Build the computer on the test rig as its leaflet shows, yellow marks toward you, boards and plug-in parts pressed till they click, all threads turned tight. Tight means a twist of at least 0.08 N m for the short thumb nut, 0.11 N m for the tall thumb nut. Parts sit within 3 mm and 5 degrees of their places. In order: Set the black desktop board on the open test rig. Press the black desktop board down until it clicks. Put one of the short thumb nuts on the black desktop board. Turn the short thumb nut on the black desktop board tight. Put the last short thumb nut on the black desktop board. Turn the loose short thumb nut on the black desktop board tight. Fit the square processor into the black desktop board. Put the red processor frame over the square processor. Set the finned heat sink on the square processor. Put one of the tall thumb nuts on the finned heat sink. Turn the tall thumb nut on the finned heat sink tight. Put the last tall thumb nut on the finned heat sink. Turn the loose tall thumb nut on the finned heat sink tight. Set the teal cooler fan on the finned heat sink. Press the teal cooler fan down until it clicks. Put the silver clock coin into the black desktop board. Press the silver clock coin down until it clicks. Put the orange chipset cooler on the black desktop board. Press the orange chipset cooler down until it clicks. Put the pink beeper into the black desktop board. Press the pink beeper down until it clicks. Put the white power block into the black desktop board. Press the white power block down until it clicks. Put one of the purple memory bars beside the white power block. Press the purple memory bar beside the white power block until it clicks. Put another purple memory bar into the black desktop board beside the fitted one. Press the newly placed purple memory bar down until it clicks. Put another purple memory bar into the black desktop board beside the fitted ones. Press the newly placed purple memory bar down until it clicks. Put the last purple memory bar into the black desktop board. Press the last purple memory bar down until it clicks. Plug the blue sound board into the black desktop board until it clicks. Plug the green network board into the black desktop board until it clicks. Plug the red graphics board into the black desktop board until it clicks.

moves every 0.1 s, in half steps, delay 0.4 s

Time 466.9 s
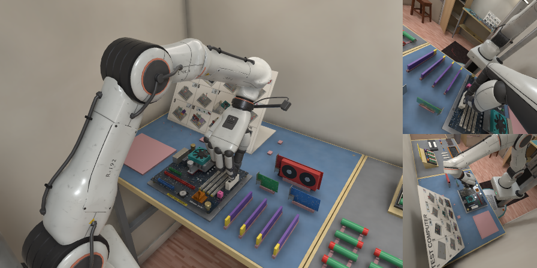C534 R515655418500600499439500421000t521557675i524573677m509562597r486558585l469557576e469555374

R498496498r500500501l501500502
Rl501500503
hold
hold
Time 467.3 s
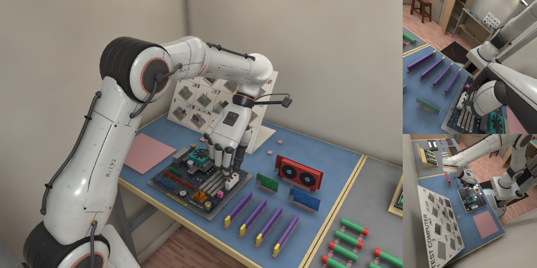C534 R515651418499600500439500421008t521545677i522588678m509562606r486557593l469556581e469554373

hold
hold
R498500498
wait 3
B500497500
B498490500
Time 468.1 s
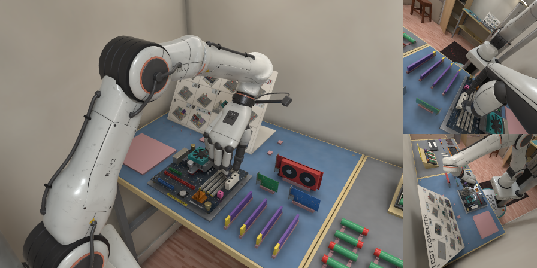C534 R515651418499600500439499421008t521545677i522588678m509562606r486557594l470556584e469554373

B495479500
B493468500
B491458500
B489451500
B487444501
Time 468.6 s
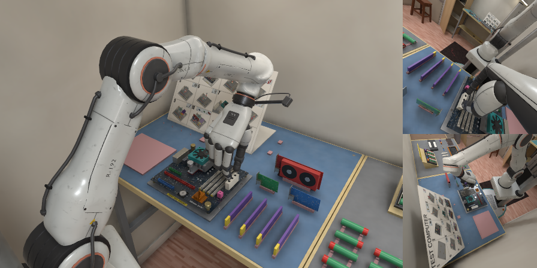C534 R516652416499600500439499421008t521545677i522588678m509562606r486557594l470556584e471554369

B487440501
B486438500
B486435500
B486437500
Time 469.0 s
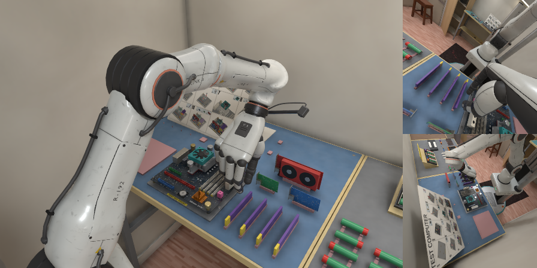C534 R525652398499600500439499421008t521545677i522588678m509562606r486557594l470556584e480554350

B487440500
B487445500
B489451500
B491458500
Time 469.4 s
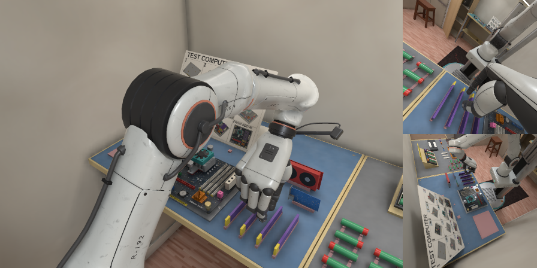C534 R537651372499600500439500421008t521545677i522588678m509562606r486557594l470556584e493554324

B493467500
B495478500
B497489500
hold
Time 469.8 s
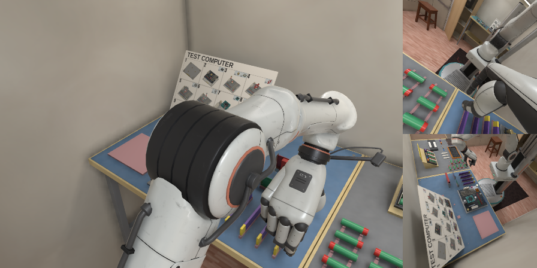C534 R548651351499600500439500421008t521545677i522588678m509562606r486557594l470556584e502554304

hold
hold
hold
R498496498i500499500
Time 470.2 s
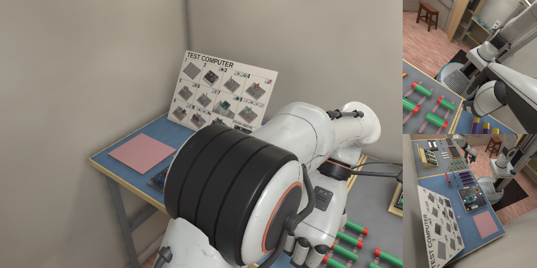C534 R551651343499600500439500421008t521545677i522588678m509562606r486557594l470556584e505554298

R498480498500498500500t500495500i499505500
R498466502500492500500t500490500i499511500
R491466514500474500500t500485500i499516500
R484476527500456500500t501483500i500517500
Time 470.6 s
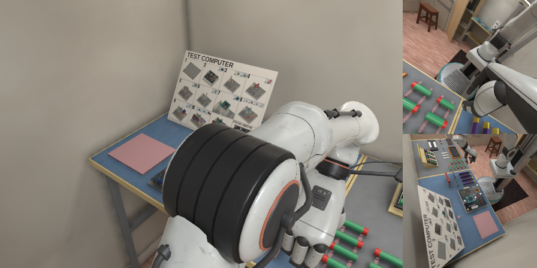C534 R551651344499600500439499421008t521545677i522588678m509562606r486557594l470556584e505554298

R478488534500446500500t500482500i500517500
R475496538500438500500t500482500i500517500
R478502536500438498500t500483500i500517500
R481502533500438498500t500483499i500517499
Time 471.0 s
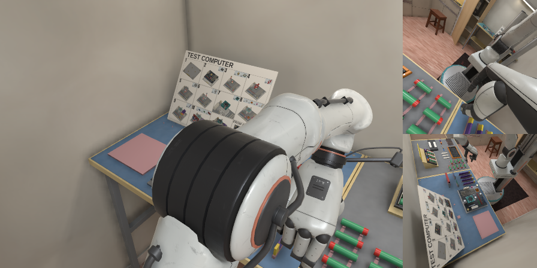C534 R549645347499600500455500411032t521530677i521604679m509562606r486557594l470556584e501552299

R481504529500438498500t500483499i500517499
R482504527500438498500t500483500i500517500
R482504527500436498500t500483499i500516498
R484504527500438500500
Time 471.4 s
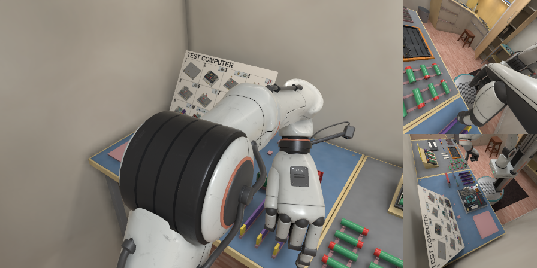C534 R545645355499600500501500400066t521507677i521627678m509562606r486557594l470556584e493551301

R484504525502438500500
R484504525502438498500
R484502525502438498500
R484502525502438500500
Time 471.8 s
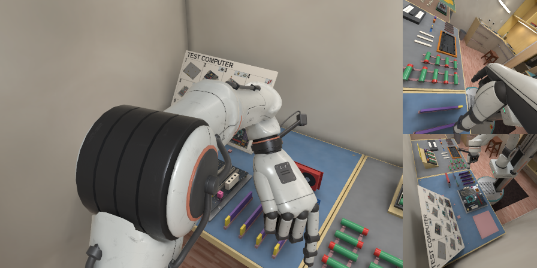C534 R541647361499600499547499412097t521486676i521647676m509562606r486557594l470556584e486547298

R485502523502436500500
R485504523502436498500
R485504523502438498500
R484504525502438500500
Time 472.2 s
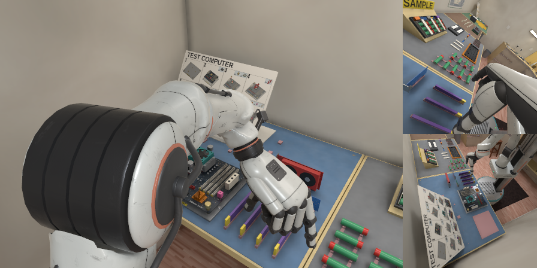C534 R538648367499600499583500444099t521485675i521648676m509562606r486557594l470556584e480543291

R484504527502438500500
R484504527504440501500
R484504527504440501500
R486504528504438501500
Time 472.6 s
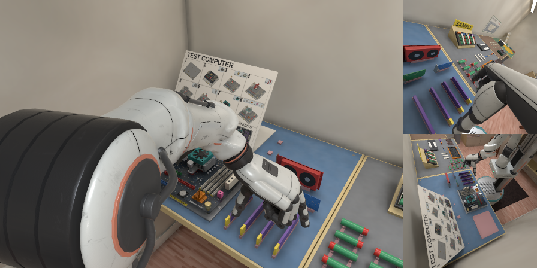C534 R535650372500600498599500484099t521485675i521648676m509562606r486557594l470556584e478540285

R483504531502438500500
R482504535504438501500
R482506535504444501500
R483506531504452501500
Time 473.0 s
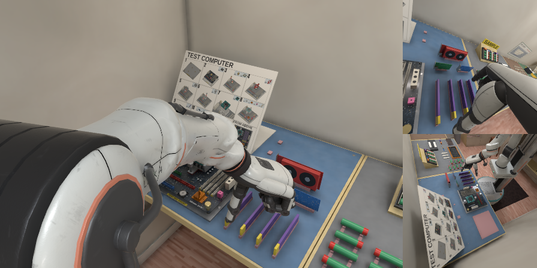C534 R530652380500600498593501536099t521485675i521648676m509562606r486557594l470556584e476538277

R488502526502466500500
R494500517502480502500
R496500507503492503500
hold
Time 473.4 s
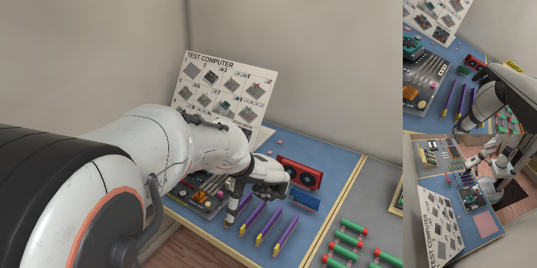C534 R526653388501600498569501572099t521485675i521648676m509562606r486557594l470556584e477538276

hold
hold
hold
hold
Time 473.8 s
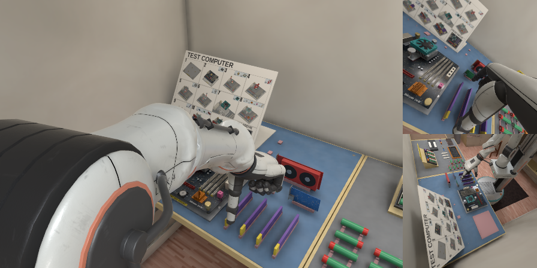C534 R524654391500600499562501579099t521485675i521648676m509562606r486557594l470556584e477538277

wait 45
R486506509
R471514518500500502500
R474528517
R483536511502500502500
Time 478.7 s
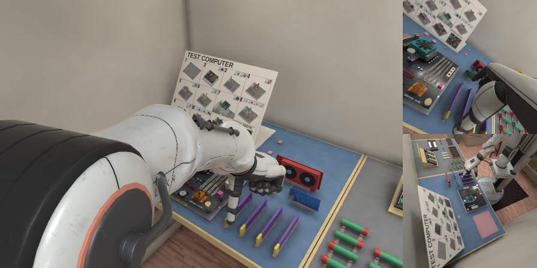C534 R524654391500600500562501578099t521485675i521648676m509562606r486557594l470556584e477538277

R493534505
R498526500
R499512496
hold
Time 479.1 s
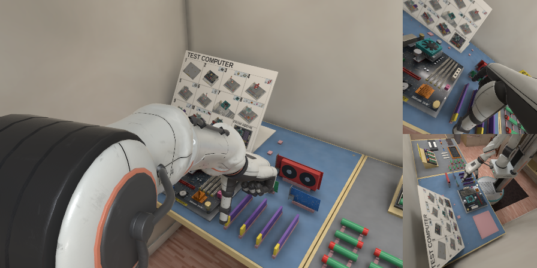C534 R519660394499600499562501578099t521485675i521648676m509562606r486557594l470556584e478540282

R500498498
hold
hold
hold
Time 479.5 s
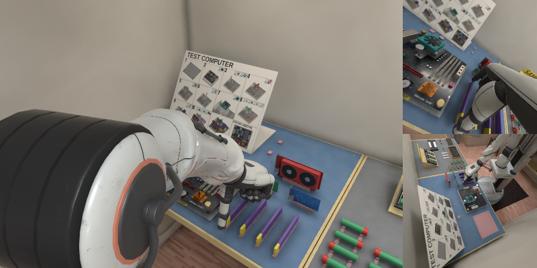C534 R519663394498600500562501578099t521485675i521648676m509562606r486557594l470556584e478540284

R500496498
hold
R502496498
hold
R500498498
hold
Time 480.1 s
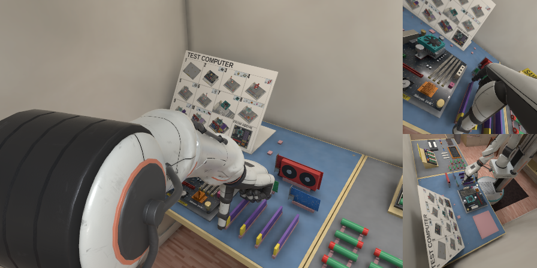C534 R519663394498600500562501578099t521485675i521648676m509562606r486557594l470556584e478540284

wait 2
Rt500509501i500489502
Ri500488502
Rt500508501
Rt500507502i500493502m500500499r500500499
Rt500514503i500486503m500500496r500500496l500500497
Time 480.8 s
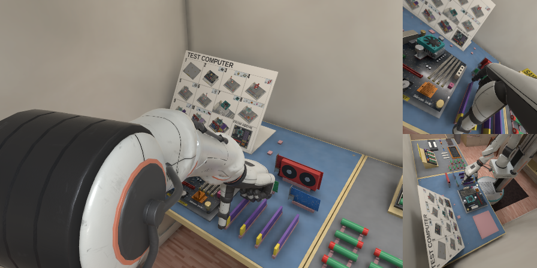C534 R519663395498600500562501578098t521485675i521648676m509562606r486557594l470556584e478540284

Rt501522504i501479504m500499495l501500496
Ri501478503m500500495r500500496
Rm500500495r500500496l501501496
Rm500500495r500500496
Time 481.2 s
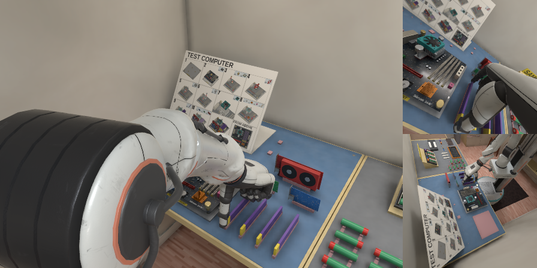C534 R519663395498600500562501578090t521490676i521641678m509562605r486557594l470556584e478540284

Rt500522503m500500496r500501496l500501497
Rm500500496r500501496l500501497
Rm500500496r500501496l500501497
Rm500500496r499501496l500501497
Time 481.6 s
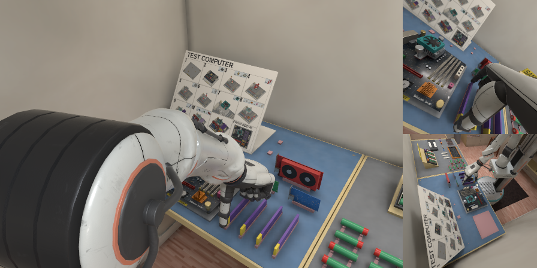C534 R519663395498600500562501578088t522491677i522640678m509562598r486557588l470557579e478540284

hold
Rm500502498r499502498l500501498
R498500498
hold
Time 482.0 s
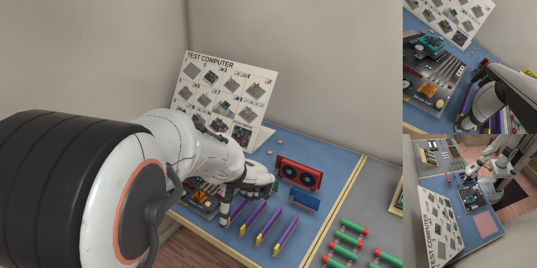C534 R519663395498600500562501578088t521491677i522640678m509561592r486558583l470558575e478540284

Rm500501499r500502499
hold
hold
R499484496
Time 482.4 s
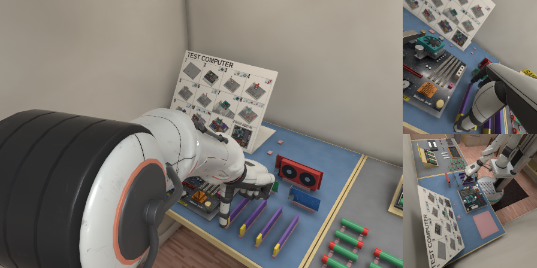C534 R519663395498600500562501578089t521491677i522640678m509563590r485559580l469559573e478540284

R500466498
R500446500
R497432503
R494418517
R491412533500498500500
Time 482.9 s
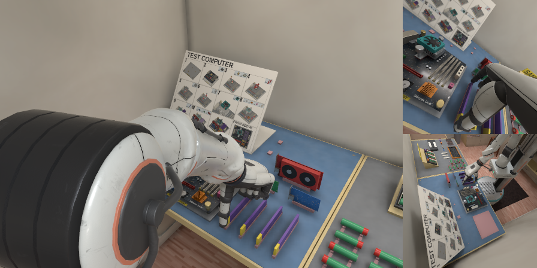C534 R519662394498600500562502578089t521492677i522641678m509564589r486561580l469559572e478540283

R486432556
R481458578
R478500583
R482536572
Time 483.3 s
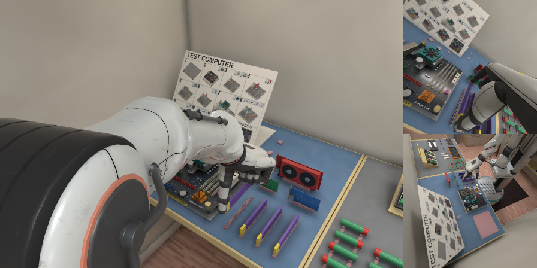C534 R518646397498600500562501578089t521492677i522640678m509564589r486561580l469559572e476538278

R488558546
R495564521
R499552506
R500534498
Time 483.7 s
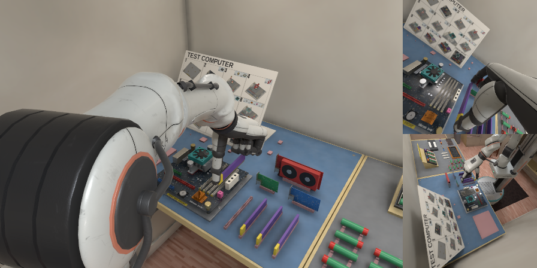C534 R514641414498600499562502579089t521492677i522640678m509564589r486561580l469559572e478543291

R501516496
hold
R499498496500500500500
hold
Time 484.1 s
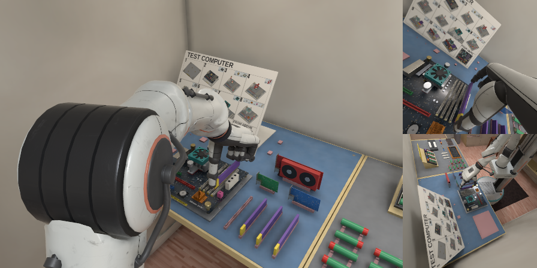C534 R512653419498600499562502579089t521492677i522640678m509564589r486561580l469559572e478546298

hold
R500498498
hold
hold
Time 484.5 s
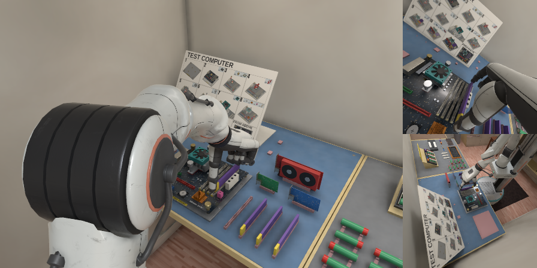C534 R512655419498600499562502579089t521492677i522640678m509564589r486561580l469559572e478546298

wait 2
R498504502500500498500
R495510505
R495512505t502521503i500478503
R498510500
R501508496
R501508496
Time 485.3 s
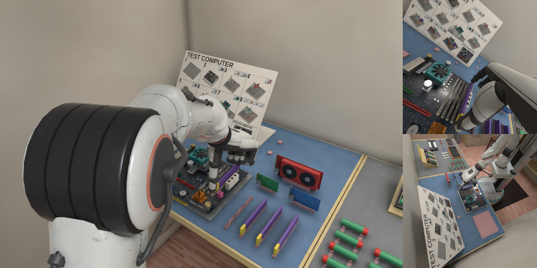C534 R512656419499600499562501579089t521492677i522640678m509564589r486561580l469559572e478546299

hold
hold
hold
hold
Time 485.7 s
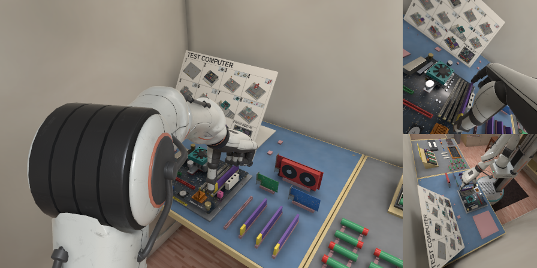C534 R512657420499600499562501579089t522491677i521640678m509564589r486561580l469559572e478547299

hold
Rt500521503
hold
R501504496
R501494496
R501490496
hold
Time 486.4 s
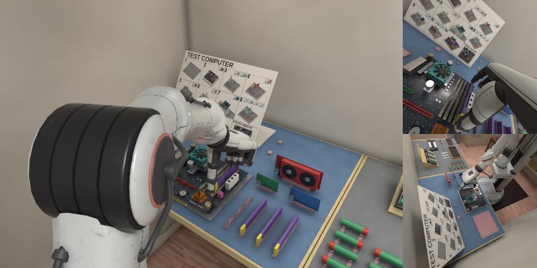C534 R512657420499600499561501579089t522491677i521640678m509564589r486561580l469559572e478547300

hold
hold
hold
hold
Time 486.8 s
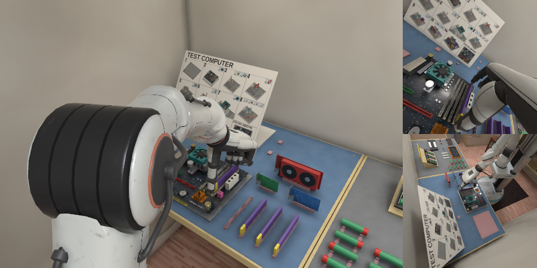C534 R512656420499600499562501579089t522491677i521640678m509564589r486561580l469559572e478547299

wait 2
Rt499521503
R500498498502500500500
R498500498504500501500
R498504498503500503500
R498510498
R500510498
R500506498502500500500
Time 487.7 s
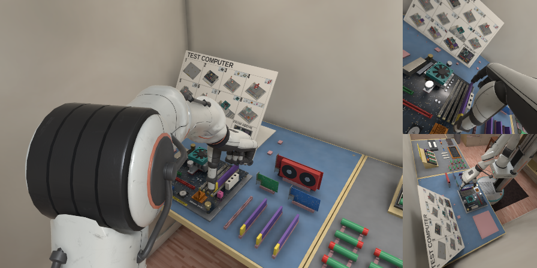C534 R512656420499600500562500579089t521491677i521640678m509564589r486561580l469559572e478546299

hold
hold
R500500498t500513502i501487502
R500498498t500502500i500498500
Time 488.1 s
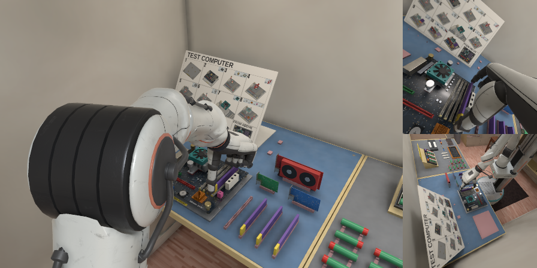C534 R511658420498600502562500579089t521491677i521640678m509564589r486561580l469559572e479547299

Rt500499500i500501500
R499498496t500499500i500502500
Rt500499500i500502500
R498494498t500498500i500502500
R498480498t500495499i500506498m500499505r500499502l501498503
R498466498i500505499m500499508r501495505l500499505
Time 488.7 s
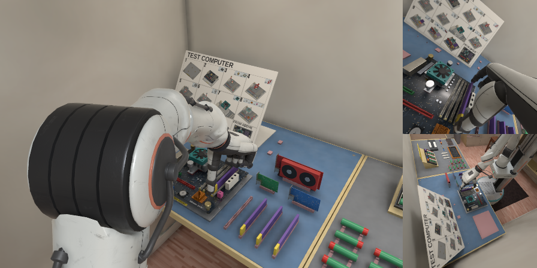C534 R512658420497600502562500579093t521489676i521642677m509564589r486561580l469559572e479546299

R500462498m500499508r500497508l501496505
R500470498m500500508r500499505l501498507
R501484496m500499507r500500503l500500505
Rm500499506r500500503l501500505
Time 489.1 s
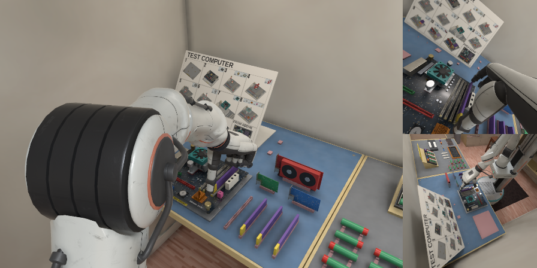C534 R511655420497600502562500579099t521485675i521647676m509563592r486560581l469558574e478546297

Rl501500503
Rm500500502r500500503
Rr500500503l500500501
R498496498r500500503
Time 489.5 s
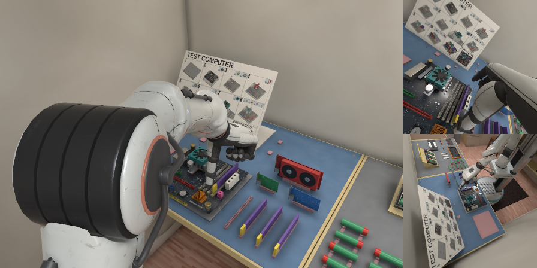C534 R511650420497600502562500579100t521484675i521649676m509562603r486557588l469556582e478545296

hold
hold
R502498500498500498500t501502501i501499501
R502498502495500495500t500507502i500494502
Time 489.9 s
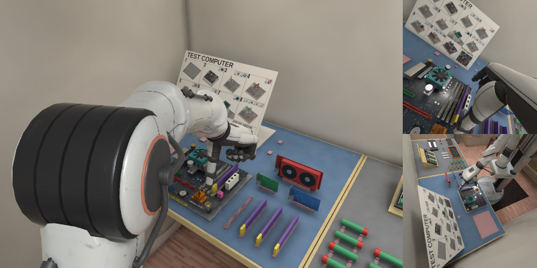C534 R511650420497600502562500579100t521484675i521649676m509562605r486557592l470556584e478545296

R502498502t500512502i500489502
R500498500t500514501i500485501
Ri500488500
Ri500491500
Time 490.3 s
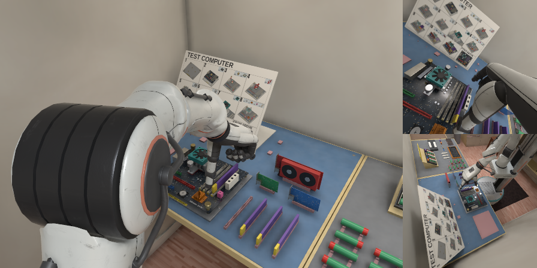C534 R512650420499600501562500579098t521485675i522647677m509562605r486557593l470556584e478545297

Ri500496500
Rt500501498i500496500
Rt500508499i500497499
R500500498t500505500i500501500
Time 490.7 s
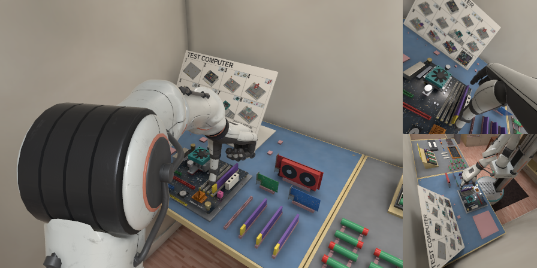C534 R512650420500600500562500579073t521501679i521630678m509562605r486557593l470556584e478546297

R501512496t500511500i500488500m500500498r500500499l501500499
R499524496t500502500i500498500m499500500r499500500l501500500
R499526496t500510500i500491500m500500499r500500499l500500499
R499520496t500498500i500505500m500500501r500500501l500500501
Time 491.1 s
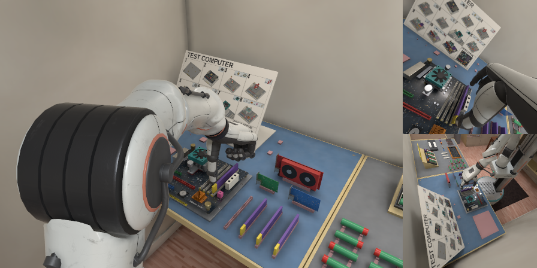C534 R512650420500600500562500579066t522506677i522625678m509562605r486557593l470556584e478546297

R499524494
R502532492i500506500
R502538492
R502542490i500507500
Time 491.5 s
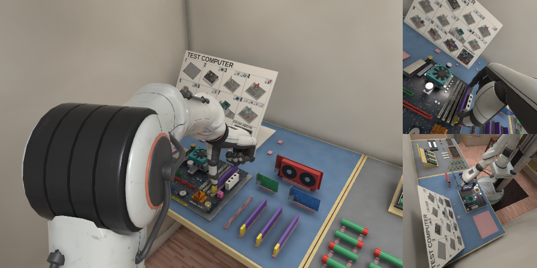C534 R511654420500600500562500579058t522511677i521619678m509562604r486557593l470556584e478546298

R502542490t500498500
Ri500505500
hold
Rt500497501
